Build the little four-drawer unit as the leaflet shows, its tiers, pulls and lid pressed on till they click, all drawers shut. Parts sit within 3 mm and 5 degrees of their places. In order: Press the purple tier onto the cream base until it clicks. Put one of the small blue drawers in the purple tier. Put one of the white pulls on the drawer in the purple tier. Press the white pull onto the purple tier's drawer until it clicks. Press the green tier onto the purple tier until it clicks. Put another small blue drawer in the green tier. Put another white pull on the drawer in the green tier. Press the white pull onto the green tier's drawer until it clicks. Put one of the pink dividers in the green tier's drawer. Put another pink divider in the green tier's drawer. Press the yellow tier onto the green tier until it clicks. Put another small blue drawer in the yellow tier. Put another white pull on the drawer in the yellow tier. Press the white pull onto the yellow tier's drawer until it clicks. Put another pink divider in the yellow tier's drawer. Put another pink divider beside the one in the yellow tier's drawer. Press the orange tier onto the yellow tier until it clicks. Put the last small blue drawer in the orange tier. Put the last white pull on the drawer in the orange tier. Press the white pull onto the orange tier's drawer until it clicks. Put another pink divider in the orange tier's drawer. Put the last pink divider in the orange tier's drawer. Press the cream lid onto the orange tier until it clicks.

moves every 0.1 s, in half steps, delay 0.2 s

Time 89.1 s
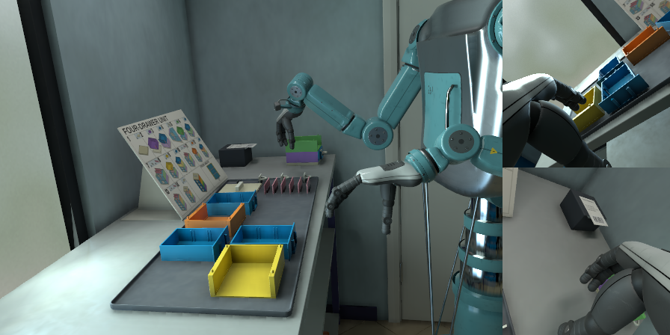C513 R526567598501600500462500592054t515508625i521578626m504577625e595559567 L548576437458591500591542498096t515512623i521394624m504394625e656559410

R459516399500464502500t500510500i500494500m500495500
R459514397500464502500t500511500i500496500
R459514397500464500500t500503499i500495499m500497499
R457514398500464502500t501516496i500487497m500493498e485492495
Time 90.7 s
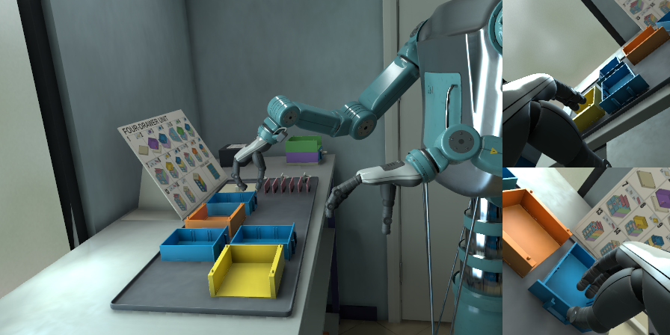C513 R495579521500600501402500518024t515527624i521566625m504566625e578546558 L548576437458591500591542498096t515512623i521394624m504394625e656559410

R502518500
R502536500
R502538500
R502532502
R500522500
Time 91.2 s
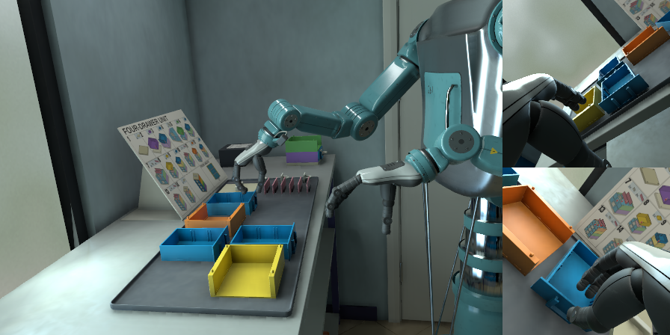C513 R495582521500600500402500518024t515527624i521566625m504566625e578547558 L548576437458591500591542498096t515512623i521394624m504394625e656559410

R500514500
R500506500
hold
hold
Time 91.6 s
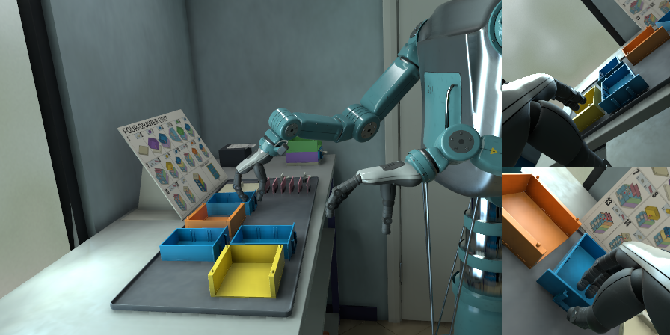C513 R495588522500600500402500518024t515527624i521566625m504566625e580548558 L548576437458591500591542498096t515512623i521394624m504394625e656559410

Rt500506500i500496500m500495500
hold
Rt500506500i500496500m500495500
Rt500505500i500496500m500495500
Rt500505500i500496500m500495500
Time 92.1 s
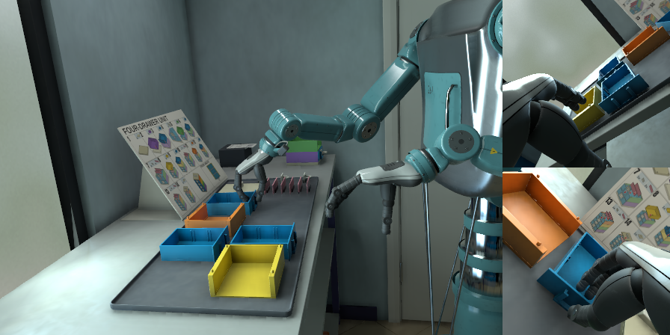C513 R495588522500600500402500518017t515531625i521563625m504563625e580548558 L548576437458591500591542498096t515512623i521394624m504394625e656559410

Rt500505500i500496500m500495500
Rt500505500i500496500m500495500
Rt500505500i500496500m500495500
Rt500505500i500496500m500495500
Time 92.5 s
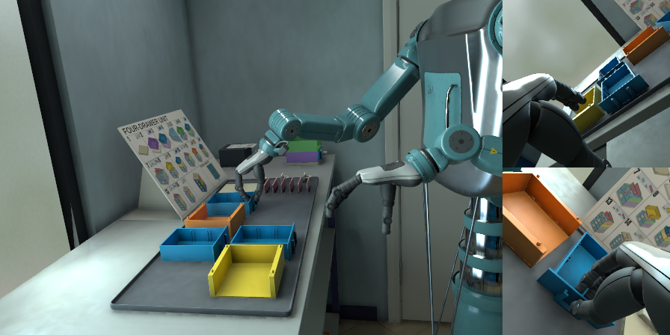C513 R495588522500600500402500518007t515536625i521559625m504557625e580548558 L548576437458591500591542498096t515512623i521394624m504394625e656559410

Rt500500499i500495500m500499500
Rt500500499i500495500
Rt501510497i500496499m501495498
Rt503527490i499488494m501490496
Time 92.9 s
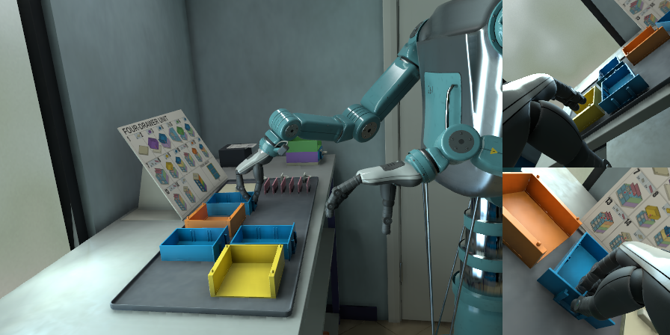C513 R495588522500600500402500518001t515539625i521555625m504554626e580548558 L548576437458591500591542498096t515512623i521394624m504394625e656559410

Rt505540480i498479488m501486493
R500494500t506541476i498476486m501485491
R500482500t505540476i498475485m501483490
R500470500t506540476
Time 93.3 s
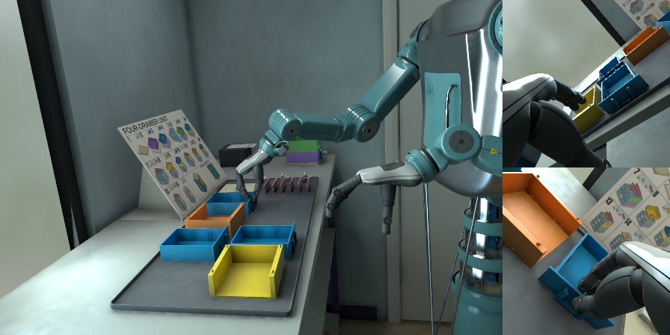C513 R495588522500600500402500518000t515541624i521553625m504553626e580548558 L548576437458591500591542498096t515512623i521394624m504394625e656559410

R500462500
R500452500
R500444500
R500444500
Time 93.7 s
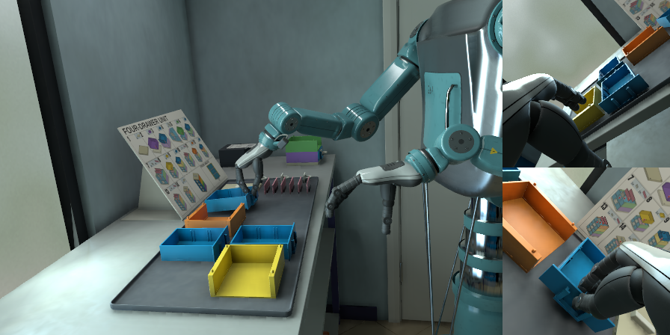C513 R495582522500600500402500518000t515542624i520554625m504553626e579547558 L548576437458591500591542498096t515512623i521394624m504394625e656559410

R500450500
R500466500
R500484500
R500496500
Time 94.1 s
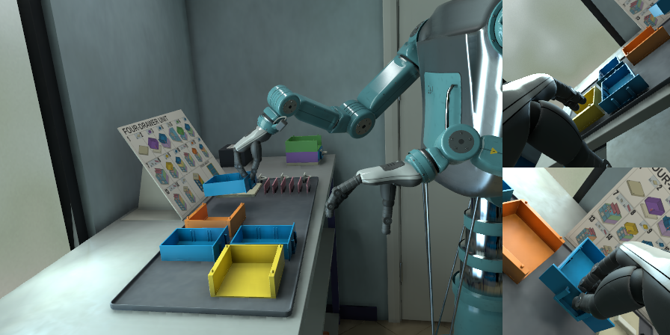C513 R495571522500600500402500518000t515542624i520554625m504553626e576545558 L548576437458591500591542498096t515512623i521394624m504394625e656559410

hold
hold
R514500521t505539477e502500539
R531498546e510502574
R546498569502500500500e527510584
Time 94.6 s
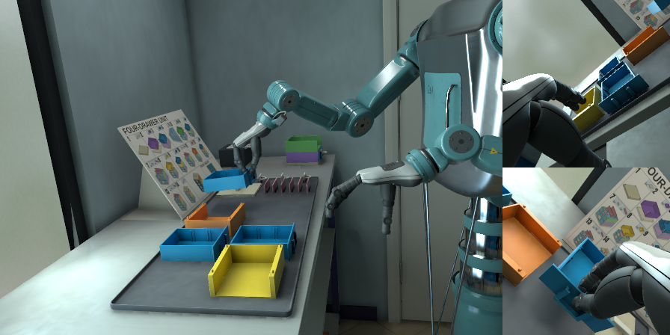C513 R495569522500600500402500518000t515542624i520554625m504553626e576544558 L548576437458591500591542498096t515512623i521394624m504394625e656559410

R556496580e538512588
R561494585502500500500e546510590
R560492589e551508585
R560490589504500499500e554504579
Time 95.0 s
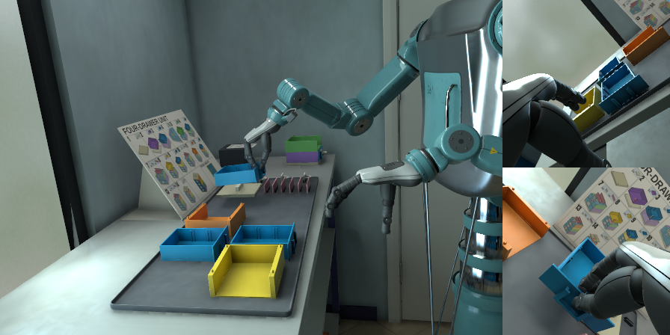C513 R504568534499600501402499518000t515542624i520554625m504553626e580546575 L548576437458591501591542498096t515512623i521394624m504394625e656559410

R563488587504502499500
R563486587504502501500
R562486589
R562486589504500499500
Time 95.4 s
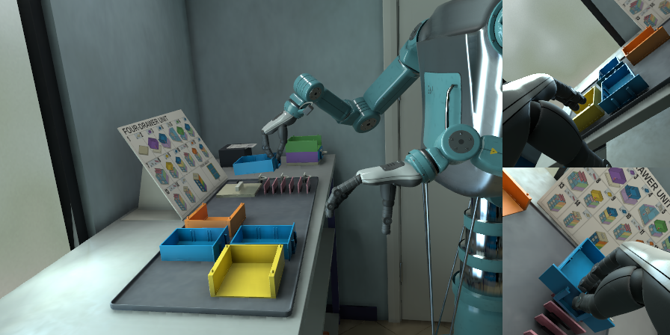C513 R516566553498600503402498518000t515542624i520554625m504553626e592547592 L548576437458591501591542498096t515512623i521394624m504394625e656559410

R563484587504500499500
R561484585504502501500
R561484585504502501500
R561484585e592448559
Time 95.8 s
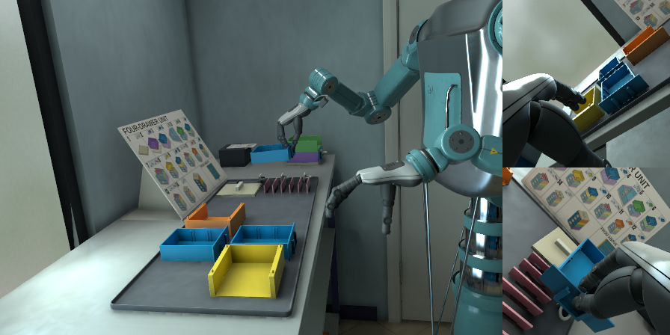C513 R530563572498600505402497518000t515542624i520554625m504553626e607543608 L548576437458591501591542498096t515512623i521394624m504394625e656559410

R561484585504500499500e596444550
R562484583e599450536
R562484583504502501500e600474512
R564488584504502501500e601504487
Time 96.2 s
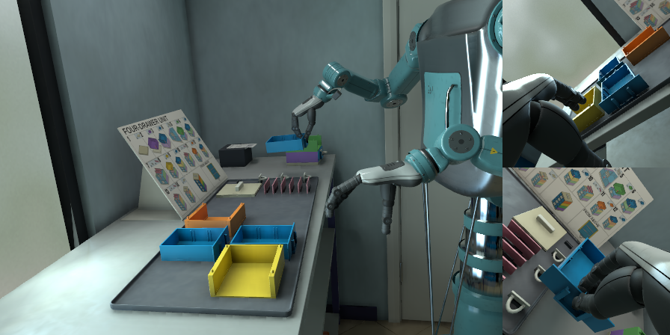C513 R543560590497600508402496519000t515542624i520554625m504553626e627532621 L548576437458591501591542498096t515512623i521394624m504394625e656559410

R565490586506502501500
R567494586
R567498586504502499500
R569502585504502499500t504538478m501483490
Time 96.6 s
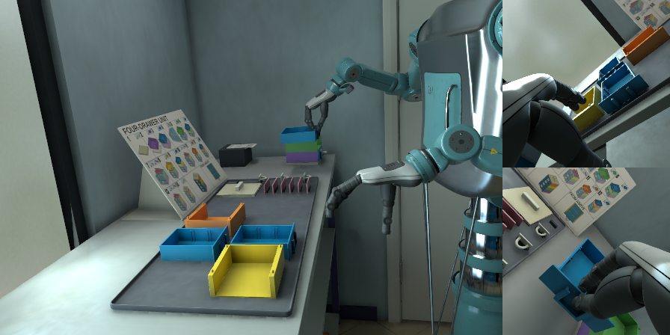C513 R556557608496599510402494519000t515542624i520554625m504553626e648531620 L548576437458591501591542498096t515512623i521394624m504394625e656559410

R570504583504502501500
R569510579504502501500
R566516572
R557520556
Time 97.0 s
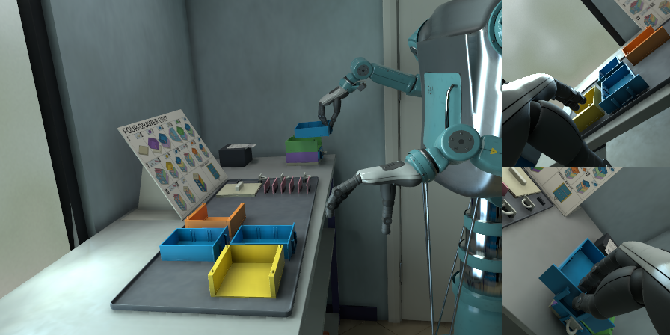C513 R571557626496599512402493520000t515542624i520554625m504553626e664534611 L548576437458591501591542498096t515512623i521394624m504394625e656559410

R544518540502502500500
R524510522
R507504508502500498500
hold
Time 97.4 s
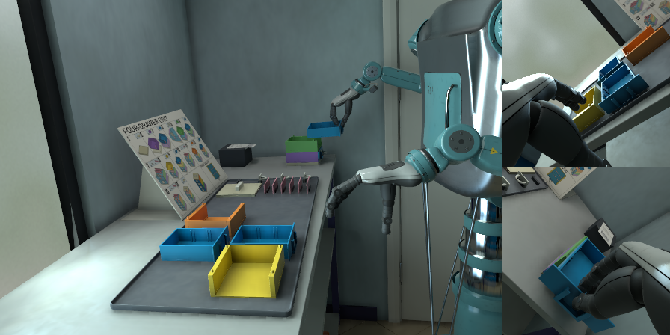C513 R583560638495599513402493520000t515542624i520554625m504553626e673534605 L548576437458591501591542498096t515512623i521394624m504394625e656559410

hold
hold
hold
R500498498
hold
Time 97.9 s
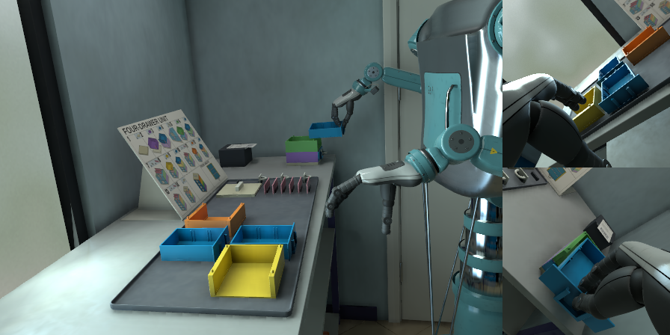C513 R584561639496599514402493520000t515542624i520554625m504553626e674534604 L548576437458591500591542498096t515512623i521394624m504394625e656559410

R500500498
hold
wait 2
R503506503500500502500
R505512503501500504500
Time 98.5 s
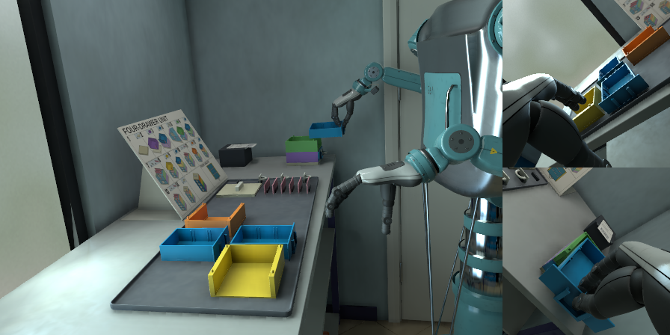C513 R584561639496599514402493520000t515542624i520554625m504553626e674534604 L548576437458591500591542498096t515512623i521394624m504394625e656559410

R504514501
R500514498
R499512496
R498510491
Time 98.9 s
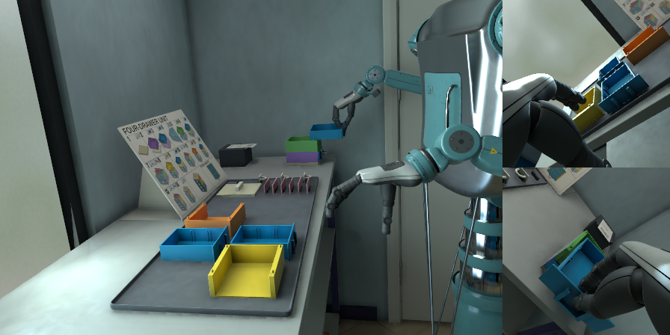C513 R584563639494599515402491520000t515542624i520554625m504553626e675535602 L548576437458591500591542498096t515512623i521394624m504394625e656559410

R499512494493500503500
R500514502487502503500
R498518508485502505500
R494520509487500505500
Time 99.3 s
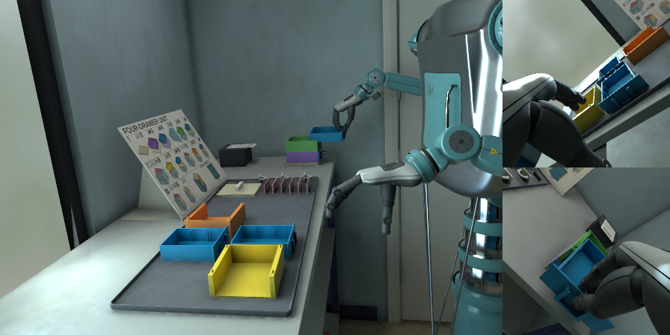C513 R584566638493599512403491521000t515542624i520554625m504553626e675536601 L548576437458591500591542498096t515512623i521394624m504394625e656559410

R484520509i498474486m501482489
R473518511
R467516511
R464514513
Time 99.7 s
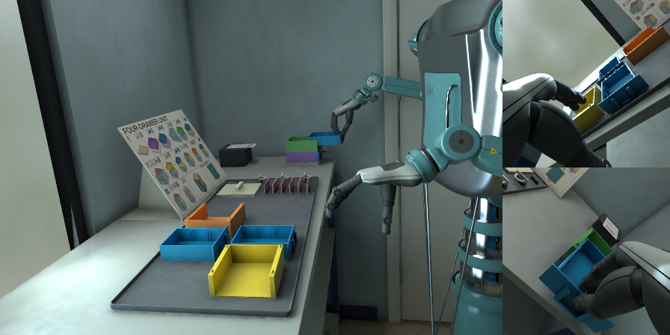C513 R582570640491599504403490522000t515542624i521554625m504553626e673538602 L548576437458591500591542498096t515512623i521394624m504394625e656559410

R460512514
R458508513
R456506515502500502500
R456506513
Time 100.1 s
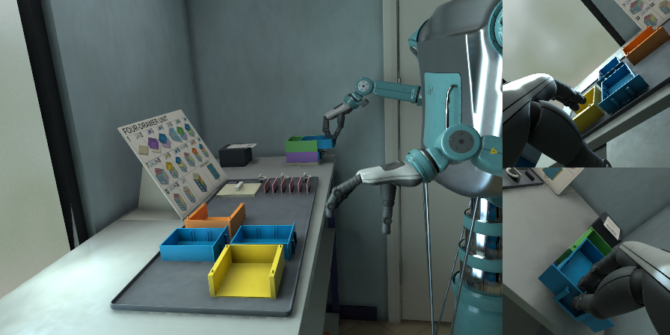C513 R574573642491600504403490522000t516542624i522554625m505553626e666538606 L548576437458591500591542498096t515512623i521394624m504394625e656559410

R465504511
R474502509500500502500
R482500506
R487500503
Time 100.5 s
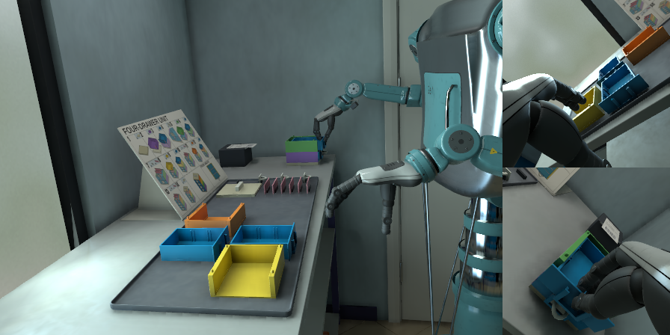C513 R565574645490599505403489522000t516542624i522554625m505553626e659539610 L548576437458591500591542498096t515512623i521394624m504394625e656559410

R489500504
R489500504
hold
hold
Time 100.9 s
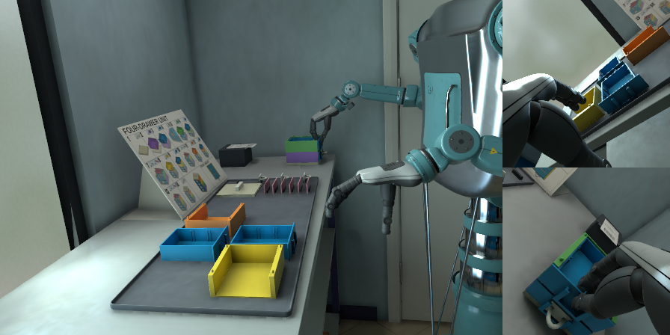C513 R563574646490599504403489522000t516542624i522553625m505552626e656538612 L548576437458591500591542498096t515512623i521394624m504394625e656559410

hold
Rt501521491i498487494m500490495
Rt501500500i500499500m500499500
Rt500499500i500501500m500501500
Rt500499500i501502500m500502500
Rt500499499i500502499m500502499
R500502500t500499500i500503500m500503500
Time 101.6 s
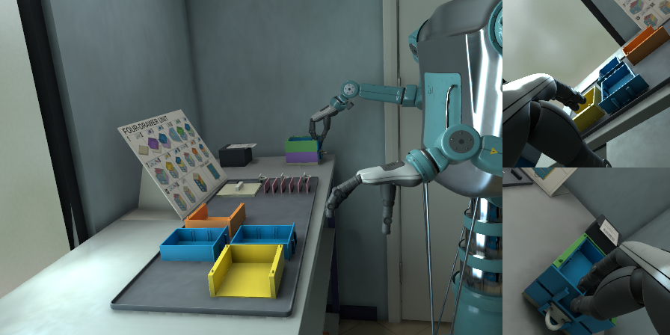C513 R562574646490599504403489522000t516539625i522555625m505554626e656538612 L548576437458591500591542498096t515512623i521394624m504394625e656559410

Rt500492499i500508500m500508500
Rt500491500
Rt500493499i500504500
Rt500498500
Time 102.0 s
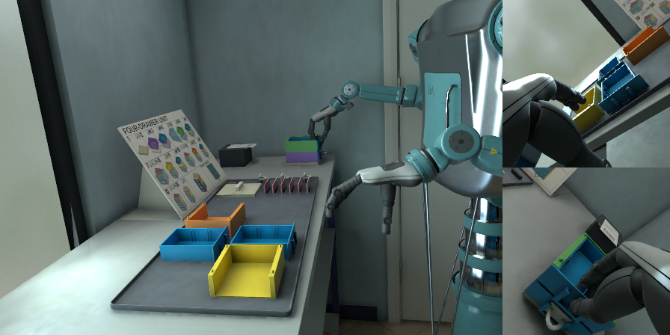C513 R562575646490599504403489522009t516535624i522560625m505559626e656538612 L548576437458591500591542498096t515512623i521394624m504394625e656559410

R500488500
R498468498m499500499
R490454488t500504500i499497500m499497499
R475450472500500498500t500509498i499495499m500496499
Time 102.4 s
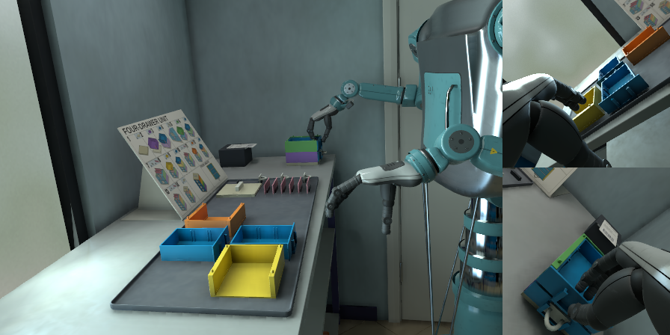C513 R562573646489599504403489522017t516531624i522562625m505562626e656538612 L548576437458591500591542498096t515512623i521394624m504394625e656559410

R456456456t499502500i500499500m500498500
R441468440498500498500t500505498i500497499m500498499e459478528
R433486430497498497500t501515495i500490497m500495498
R428504429497498495500t500501500i499500500m500499500
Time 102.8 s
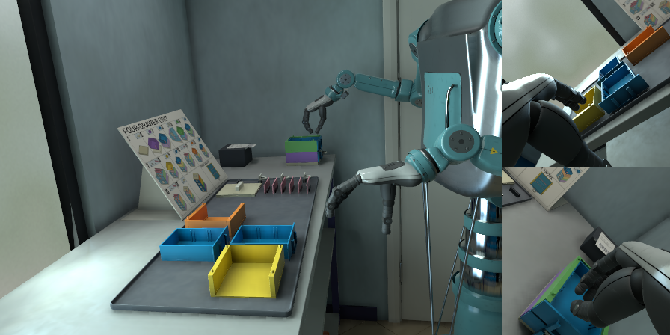C513 R555563639490599505403490522008t515536624i521559625m504559625e652535616 L548576437458591500591542498096t515512623i521394624m504394625e656559410

R425518430t501508497i500496498m500497499
R427526431498500498500t499491503i500505502m500503502
R429530431498500498500m500502501
R429532431498500498500i500503502e421524485
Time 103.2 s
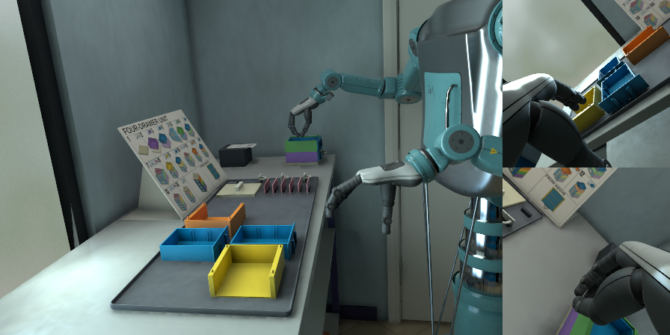C513 R540565624494600503403493521000t516543622i521555623m504556624e640531621 L548576437458591500591542498096t515512623i521394624m504394625e656559411

R427532431496500499500e419540468
R426532428496500499500
R428530429498498498500
R428526427498498498500
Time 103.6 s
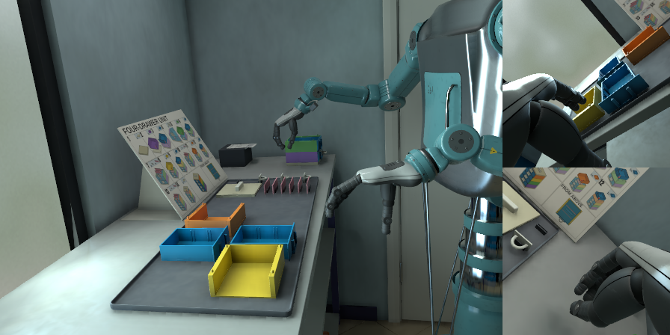C513 R525571609496600502403496522009t515535624i521559625m504559625e623535619 L548576437458591500591542498096t515512623i521394624m504394625e656559411

R430526427
R431526430498500498500
R440522438
R452516449
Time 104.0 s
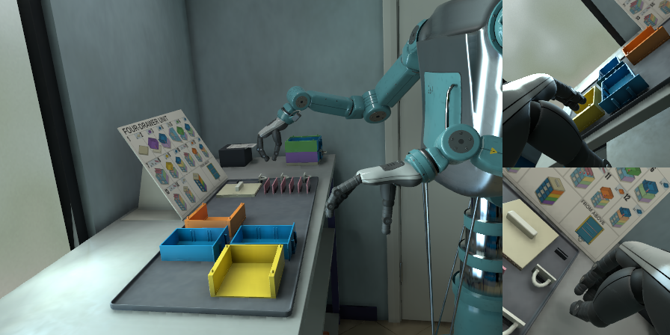C513 R510578594498600501402498521009t515535624i521558625m504559625e606543607 L548576437458591500591542498096t515512623i521394624m504394625e656559411

R470510467500500500500
hold
hold
R500500500
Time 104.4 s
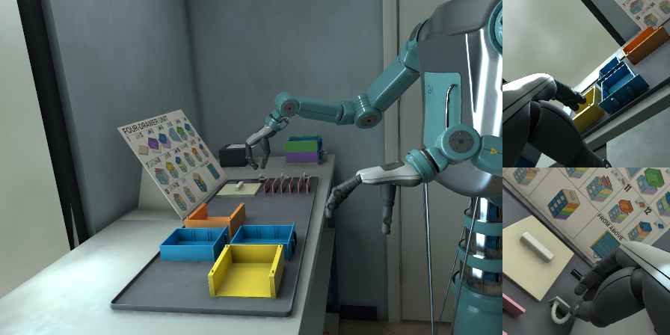C513 R501580585500600500402500521009t515535624i521558625m504559625e595545598 L548576437458591500591542498096t515512623i521394624m504394625e656559411

hold
R500510500
R500526500498498500500
R502534500
R502532498
